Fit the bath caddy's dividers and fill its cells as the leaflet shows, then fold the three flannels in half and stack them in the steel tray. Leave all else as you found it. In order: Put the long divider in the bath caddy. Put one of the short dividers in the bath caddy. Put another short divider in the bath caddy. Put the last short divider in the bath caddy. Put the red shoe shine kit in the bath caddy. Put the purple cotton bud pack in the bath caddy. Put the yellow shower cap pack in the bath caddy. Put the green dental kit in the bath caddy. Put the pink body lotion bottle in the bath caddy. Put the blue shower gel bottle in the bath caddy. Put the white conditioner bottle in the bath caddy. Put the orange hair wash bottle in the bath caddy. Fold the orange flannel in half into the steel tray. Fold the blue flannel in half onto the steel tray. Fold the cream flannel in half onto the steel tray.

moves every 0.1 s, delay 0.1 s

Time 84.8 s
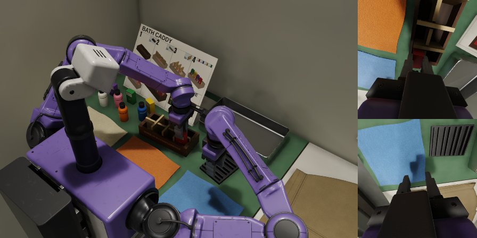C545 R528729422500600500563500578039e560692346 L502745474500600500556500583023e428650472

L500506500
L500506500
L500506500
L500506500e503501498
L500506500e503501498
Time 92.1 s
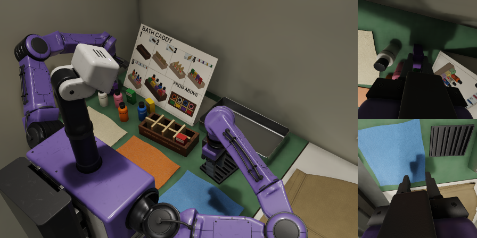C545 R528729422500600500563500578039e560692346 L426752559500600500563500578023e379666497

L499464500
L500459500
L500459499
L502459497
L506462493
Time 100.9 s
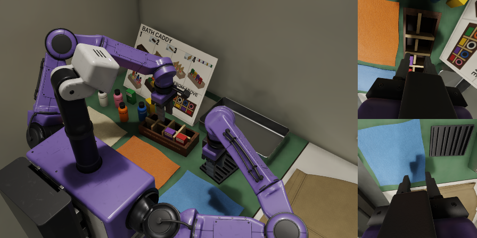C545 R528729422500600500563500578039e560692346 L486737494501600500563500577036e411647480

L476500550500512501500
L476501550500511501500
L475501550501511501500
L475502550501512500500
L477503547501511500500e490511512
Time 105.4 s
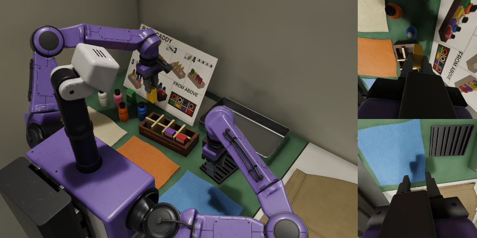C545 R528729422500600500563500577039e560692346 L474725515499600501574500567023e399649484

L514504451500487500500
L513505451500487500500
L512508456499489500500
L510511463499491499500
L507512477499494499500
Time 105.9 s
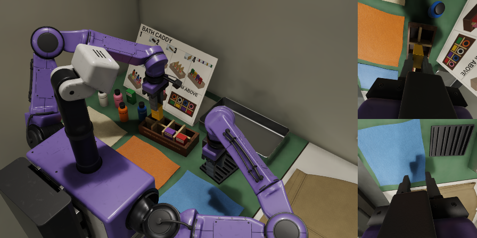C545 R528729422500600500563500577039e560692346 L480728493499600500559500581023e402644477

L503512490
hold
L499504500500500500500
hold
hold
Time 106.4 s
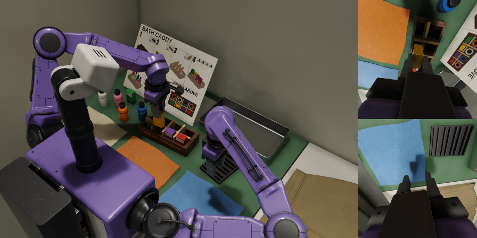C545 R528729422500600500563500578039e560692346 L481732489500600500556500583023e404644477

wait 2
L500500501
L499501501
hold
L499502500
L500504500
L500506500
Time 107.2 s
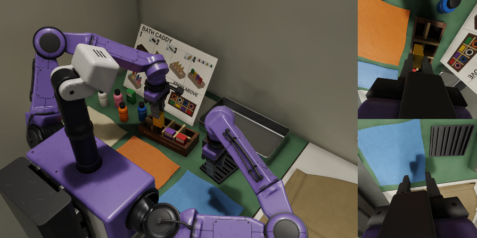C545 R528729422500600500563500577039e560692346 L480732489500600500556500583023e404644477

L500506500
L500506500
L500506500e504499499
L500507500
L500507500
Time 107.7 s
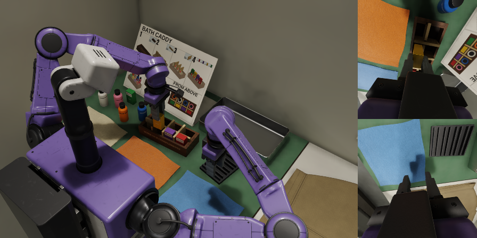C545 R528729422500600500563500577039e560692346 L480735489500600500556500583023e405645478

L500507500
L500506500
L499506500
L500507500
L500507500
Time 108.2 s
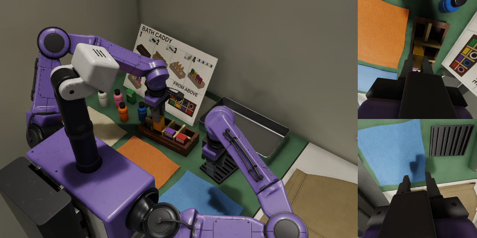C545 R528729422500600500563500578039e560692346 L480738489500600500556500583023e406645478

L500507500
L500506500
L500506500
L500506500
L500507500
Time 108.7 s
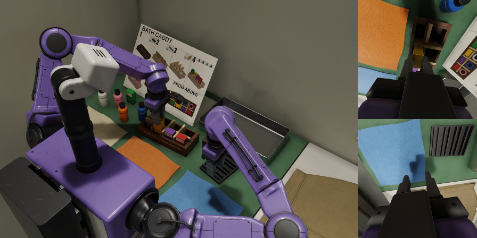C545 R528729422500600500563500577039e560692346 L480741489500600500556500583023e407646479

L500507500
L500506500
L500506500
L499506500
L499507500
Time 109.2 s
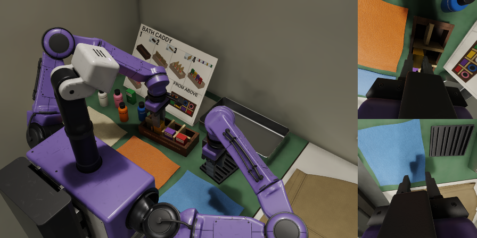C545 R528729422500600500563500577039e560692346 L481744489500600500556500583023e409647480

L500507500
L500507500
L500506500
L500506500
L500506500
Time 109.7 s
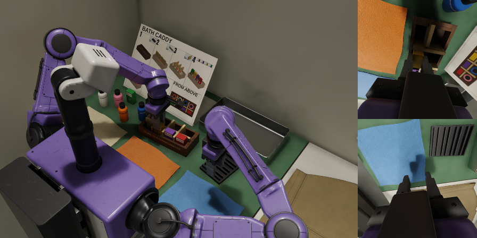C545 R528729422500600500563500578039e560692346 L480748489500600500556500583023e410648481

L500506500
L500506499
L500505499e503500498
L500500500
hold
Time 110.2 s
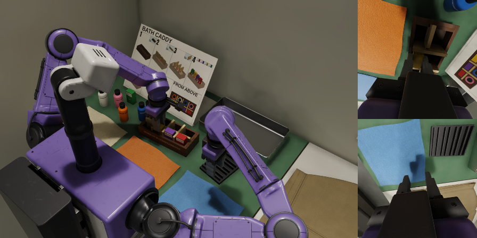C545 R528729422500600500563500578039e560692346 L480750489500600500556500583023e411648481

hold
hold
hold
hold
L499500500500500500513
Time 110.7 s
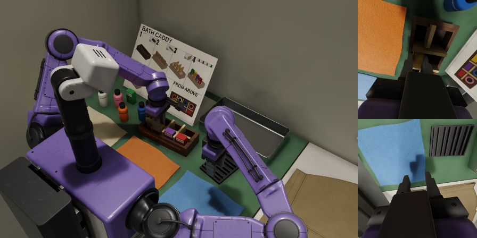C545 R528729422500600500563500577039e560692346 L481750489500600500556500583023e411648481

hold
hold
hold
L500492500
L500483500
L500472501
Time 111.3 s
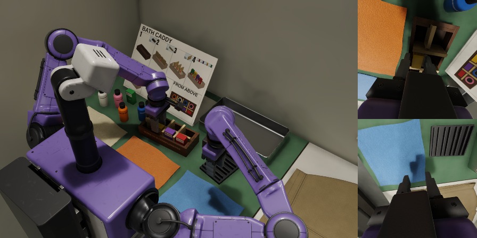C545 R528729422500600500563500578039e560692346 L480749489500600500556500583036e410648481

L497468504
L490473517500501500500
L481482532500502500500
L474492544
L471498548500502501500
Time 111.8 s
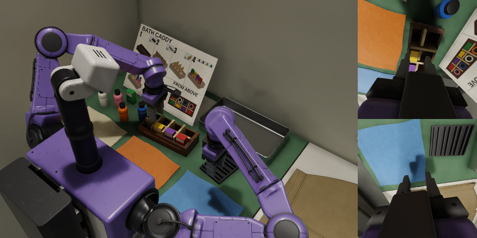C545 R528729422500600500563500577039e560692346 L477737495500600500557500582036e402646480

L470500549500502501500e481507511
L470500549500503501497e483507510
L470500550e484508510
L470501550501502500500e486510510
L470501550501502500500e488511510
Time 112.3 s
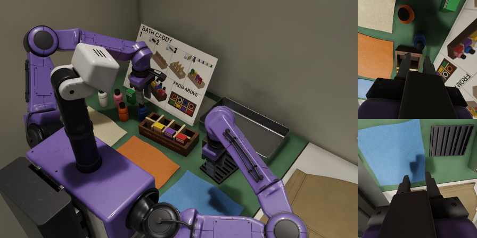C545 R528729422500600500563500577039e560692346 L464736517500600499560500580033e393650486

L470501550501503500500e490511511
L471501549500503501500
L472503547
L479512535
L487521522501501500500
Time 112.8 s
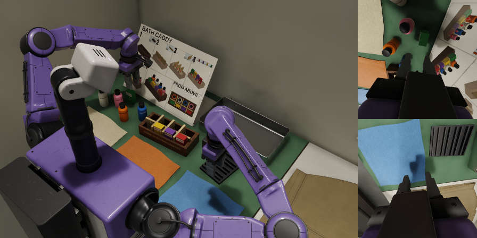C545 R528729422500600500563500577039e560692346 L451737540500600499563501578033e388656491

L494523509
L498518503
L500510500
hold
hold
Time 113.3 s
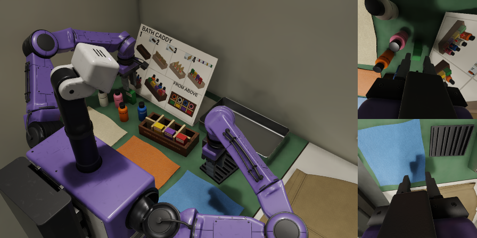C545 R528729422500600500563500577039e560692346 L447745546500600500564500577033e388660495

hold
L500507500
L500515500
L500521500
L500520501500499500500
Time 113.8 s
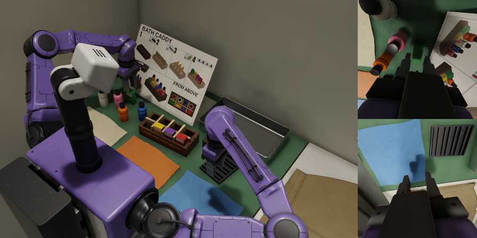C545 R528729422500600500563500578039e560692346 L448749546500600500563500577033e388661496

L500513501
L500505500
hold
hold
L500500500500500500485
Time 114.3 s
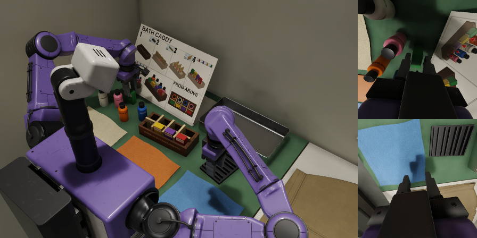C545 R528729422500600500563500578039e560692346 L448753546500600500563500578033e389663498

hold
hold
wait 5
L500492500e502495496
L500483500
L500471500
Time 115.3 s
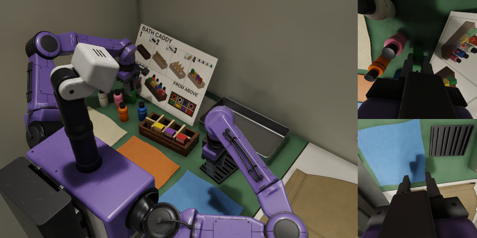C545 R528729422500600500563500578039e560692346 L448752546500600500563500578023e389663497

L500464499
L500460500
L500459500
L500459499
L502460496e502486487
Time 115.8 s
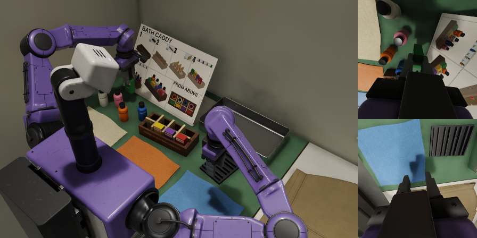C545 R528729422500600500563500577039e560692346 L448735546500600500563500578023e387657493

L507469484
L514479471500499500500
L519491460500498500500
L521498454500497500500
L522502452499497500500
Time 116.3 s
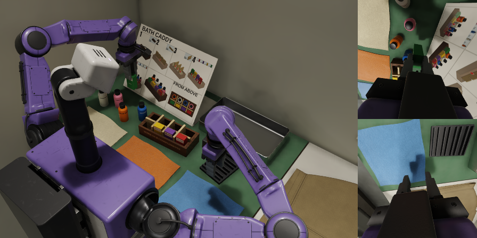C545 R528729422500600500563500578039e560692346 L453724535500600501562499579023e387651486

L523503451499498500500e505489487
L523504451499498500500e508489487
L522504451500498500500e509489487
L522503451500497500500e509491489
L522504452e510492490
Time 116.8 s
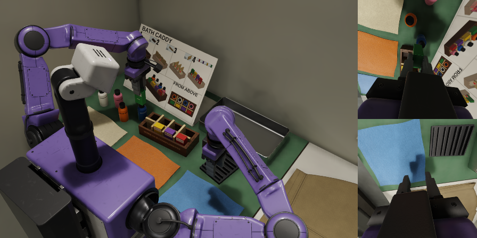C545 R528729422500600500563500577039e560692346 L463726512499600501558500581023e389646480

L519508457499498500500e512494492
L516513466499498499500e511496495
L509515479
L504513491
L500508498
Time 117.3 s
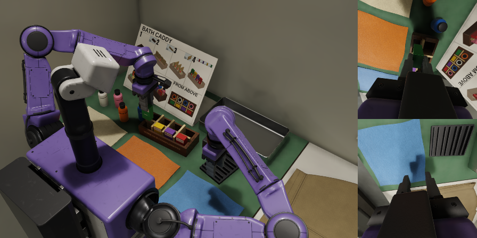C545 R528729422500600500563500578039e560692346 L470730496500600500556500583023e394643477

hold
hold
L500500500
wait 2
L500500501
L500501501
hold
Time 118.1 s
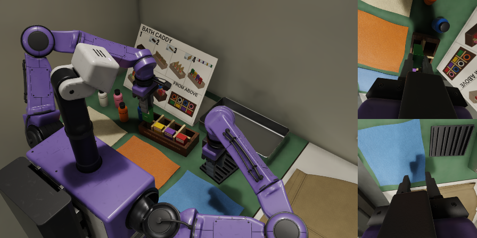C545 R528729422500600500563500578039e560692346 L470732496500600500556500583023e395644478

L500502500
L500504500
L500506500
L500507500
L500507500
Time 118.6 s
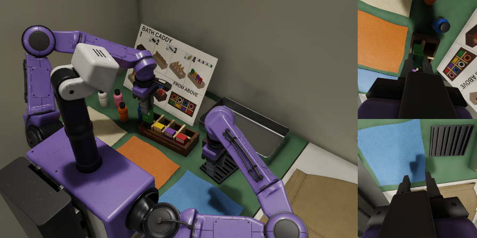C545 R528729422500600500563500577039e560692346 L470733496500600500556500583023e395644478

L500507500
L500506500
L500506500
L500506500
L500507500
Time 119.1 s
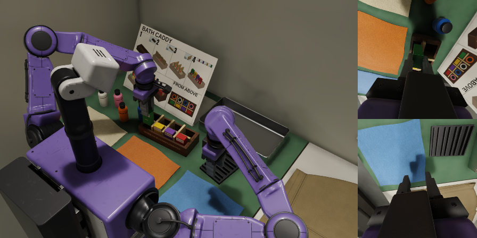C545 R528729422500600500563500577039e560692346 L470736496500600500556500583023e396645479

L500507500
L500506500
L500506500
L500506500
L500507500
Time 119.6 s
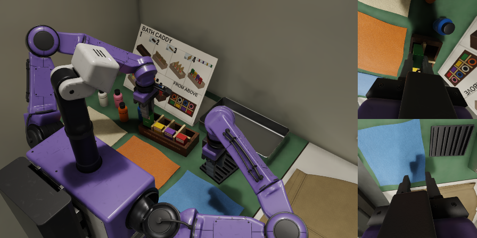C545 R528729422500600500563500578039e560692346 L470740496500600500556500583023e397646480

L500507500
L500507500
L500506500
L499506500
L500506500
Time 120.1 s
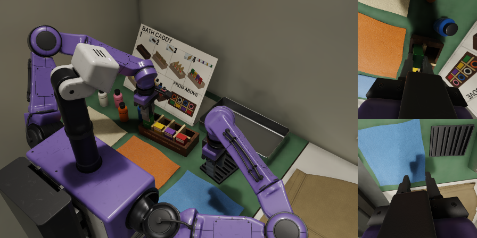C545 R528729422500600500563500578039e560692346 L470743496500600500556500583023e398647482

L500507500
L500507500
L500506500
L500506499e505500499
L500506500
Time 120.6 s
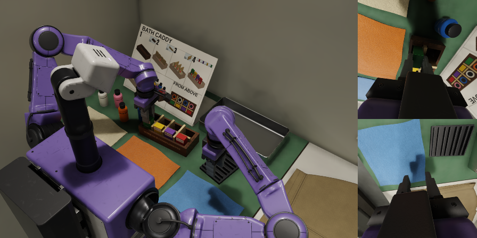C545 R528729422500600500563500577039e560692346 L470746496500600500556500583023e399647483

L500507500
L500507500
L499507500
L500506500
L500505500
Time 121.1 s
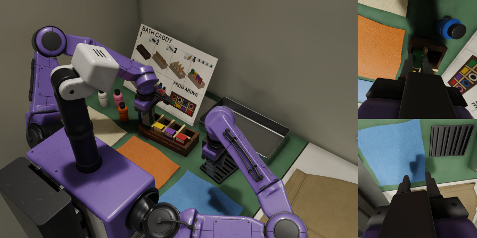C545 R528729422500600500563500578039e560692346 L470749496500600500556500583023e401648483

L500504500
L500500500
hold
hold
hold
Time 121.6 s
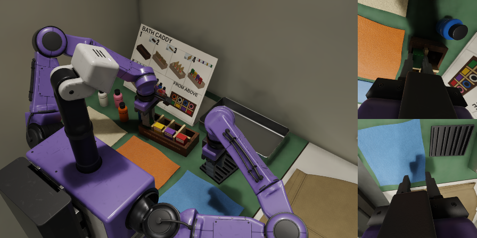C545 R528729422500600500563500578039e560692346 L470750496500600500556500583023e401648483

hold
hold
L500500500500500500513
hold
hold
hold
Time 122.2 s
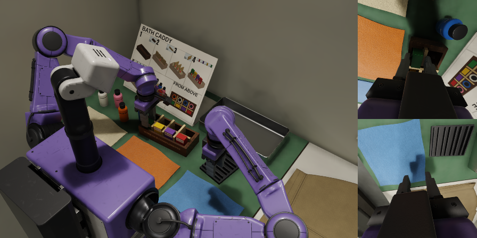C545 R528729422500600500563500577039e560692346 L470750496500600500556500583036e401648483

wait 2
L500492500
L500484500
L500473500
L498468502
L490470511
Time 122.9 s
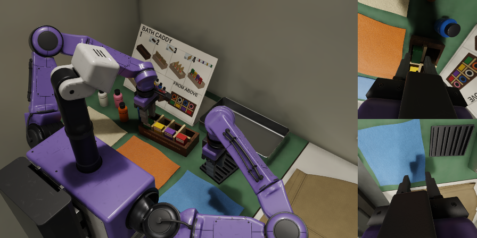C545 R528729422500600500563500578039e560692346 L470743496500600500556500583036e399647482

L480477523500501501500e478498496
L471487534e476502500
L466495540500502500500e475505503
L463500542e475507506
L463501543500502501500e477508506
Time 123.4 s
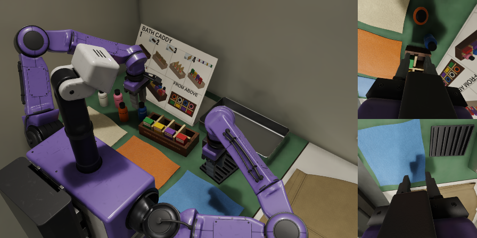C545 R528729422500600500563500578039e560692346 L459735509501600500557500582036e388647481

L463501543e480509506
L463501543e482509505
L463500543501501501500e483509505
L463501542501502500503e486509506
L467506538
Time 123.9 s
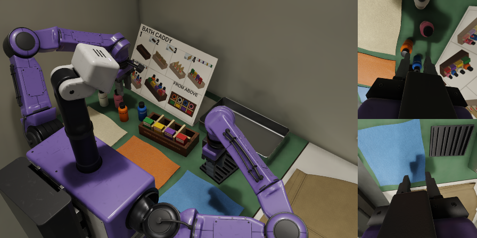C545 R528729422500600500563500577039e560692346 L443735529500600500559500581037e378651484

L474512531500501501500
L484516519
L493515508
L498509501
L500504499
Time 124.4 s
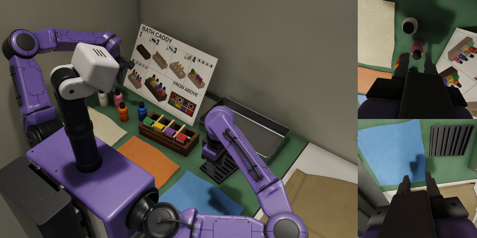C545 R528729422500600500563500577039e560692346 L434741540499600500560501580039e375655488

hold
hold
hold
L500507501
L500515501500500499500
L500520501
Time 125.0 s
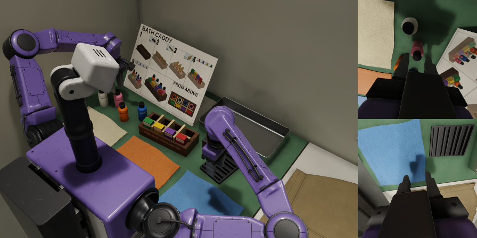C545 R528729422500600500563500578039e560692346 L434743539499600500560501580039e376656488

L500520501
L500513501
L500506500
hold
hold
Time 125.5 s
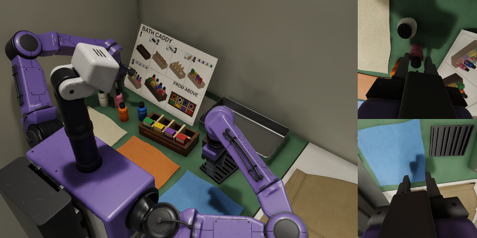C545 R528729422500600500563500578039e560692346 L434749540500600500560500580039e376658491

hold
L500500500500500500475
hold
hold
hold
hold
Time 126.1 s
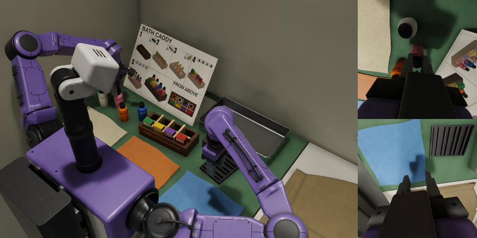C545 R528729422500600500563500578039e560692346 L434749540500600500560500580023e376658491

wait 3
L500493500
L500483500
L500471500
L500463499e499487486
L500459500
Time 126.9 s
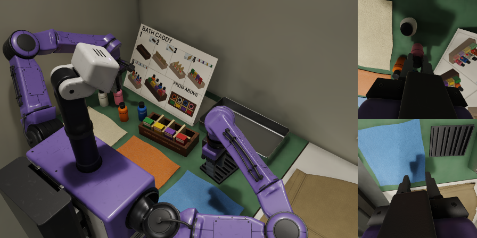C545 R528729422500600500563500577039e560692346 L434742540500600500560500580023e375657489

L501459499
L507462495500500500500
L514467490
L526479481
L536490473e519489495
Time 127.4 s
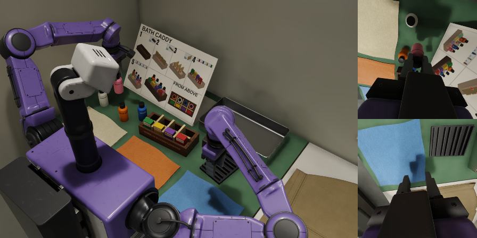C545 R528729422500600500563500577039e560692346 L437725537501600500560499580023e375651483

L543499468500499500500e523490496
L544501468e524492497
L544501468e525494498
L543501468500499499500e526494498
L543501468e528495498
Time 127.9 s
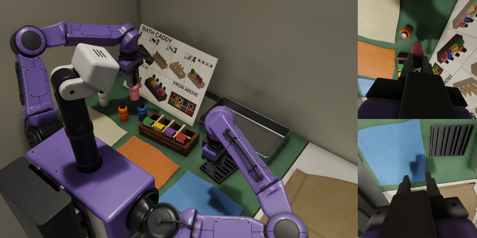C545 R528729422500600500563500577039e560692346 L456724523500600501559500580023e386647481

L544501468500499499500e529496497
L544501468e531497496
L544501468500499499500
L544500468
L544500468500499499500
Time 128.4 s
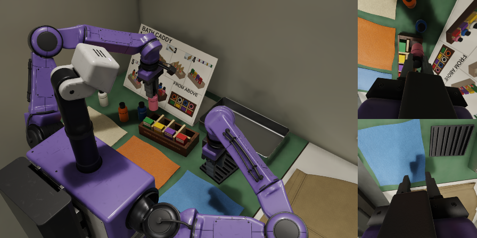C545 R528729422500600500563500577039e560692346 L476724508500600501558499581023e400645479

L544501468e536501492
L544501468500499500500e537502490
L544501468e537504489
L543501468500498499500e536506489
L541503470e534508489
